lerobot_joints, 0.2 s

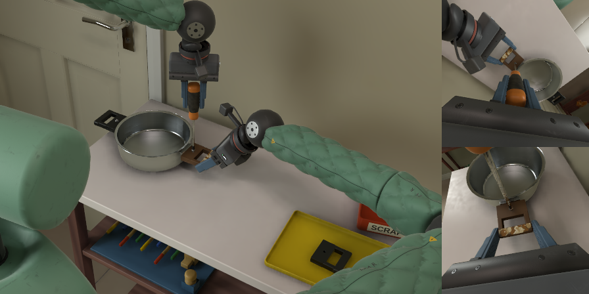R joints 89 31 -98 102 -74 42 -30, 754 105 47, -1 68 -73, 100 1 0, 66. L joints -50 146 50 106 118 -69 85, 754 152 202, 0 0 -100, -50 87 0, 28. Torso joints 545. Base. Camera -202 -455 972, 68 38 -62, 51 -86 4
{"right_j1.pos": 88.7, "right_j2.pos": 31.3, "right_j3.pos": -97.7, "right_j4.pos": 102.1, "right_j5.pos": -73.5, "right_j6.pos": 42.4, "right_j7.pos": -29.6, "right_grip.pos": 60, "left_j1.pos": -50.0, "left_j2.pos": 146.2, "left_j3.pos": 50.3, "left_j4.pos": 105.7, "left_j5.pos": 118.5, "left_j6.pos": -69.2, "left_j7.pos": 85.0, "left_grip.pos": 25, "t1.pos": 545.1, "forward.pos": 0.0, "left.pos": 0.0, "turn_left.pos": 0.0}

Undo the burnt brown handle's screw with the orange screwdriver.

{"right_j1.pos": 88.6, "right_j2.pos": 31.3, "right_j3.pos": -97.7, "right_j4.pos": 102.1, "right_j5.pos": -73.5, "right_j6.pos": 42.4, "right_j7.pos": -29.7, "right_grip.pos": 51, "left_j1.pos": -49.9, "left_j2.pos": 146.4, "left_j3.pos": 49.9, "left_j4.pos": 105.9, "left_j5.pos": 118.6, "left_j6.pos": -68.9, "left_j7.pos": 112.5, "left_grip.pos": 0, "t1.pos": 545.1, "forward.pos": 0.2, "left.pos": 0.0, "turn_left.pos": 0.0}
